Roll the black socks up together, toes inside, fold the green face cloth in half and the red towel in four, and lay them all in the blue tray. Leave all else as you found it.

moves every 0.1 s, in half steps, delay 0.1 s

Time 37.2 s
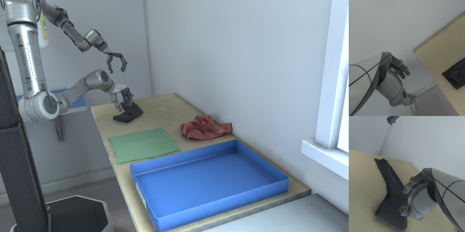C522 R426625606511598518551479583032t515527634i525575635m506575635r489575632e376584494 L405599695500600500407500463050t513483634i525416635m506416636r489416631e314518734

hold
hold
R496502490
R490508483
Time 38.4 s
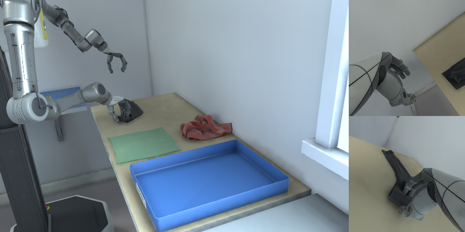C522 R422638600511598518551479584032t515527634i525575635m506575635r489575632e368583491 L405599695500600500407500463050t513483634i525416635m506416636r489416631e314518734

R499504497
hold
hold
Rt500500501m500499501r500498500
Rt501504501i500496501m500496501r500494500
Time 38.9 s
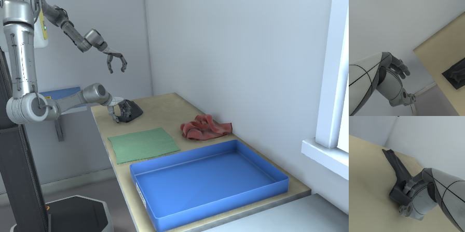C522 R422639600511598518551479584031t515528634i525575635m506575635r489575632e368583491 L405599695500600500407500463050t513483634i525416635m506416636r489416631e314518734

Ri500496500
Rt501505500i500495500m500494500r500494500
Rt501505500i500494500m500494500r500494500
Rt501505500m500494500r500494500
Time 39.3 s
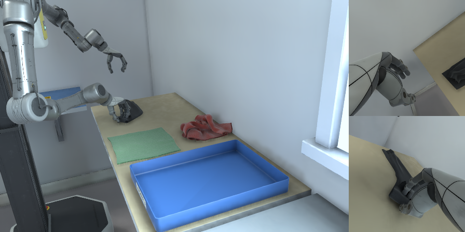C522 R422639600511598518551479584022t515532634i525570636m506569636r489568632e368583491 L405599695500600500407500463050t513483634i525416635m506416636r489416631e314518734

Rt501505500i500494500m500494500r500494500
Rt501505500i500493500m500494500r500494500
Rt501505500i500493499m500493499r500494500
Rt501506500i500492499m500493499r500494499
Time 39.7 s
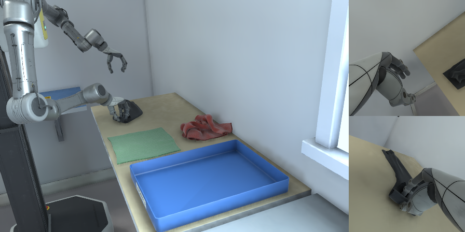C522 R422639600511598518550478584011t516536635i525564636m507564636r489560632e368583491 L405599695500600500407500463050t513483634i525416635m506416636r489416631e314518734

Rt501507499i499492499m500493499r500494499
Rt501508499i499493499m500493499r500494500
R499504497499500502500t501505499i499494499m500498499r500497500
Rt502516495i498491496m499494497r500497500
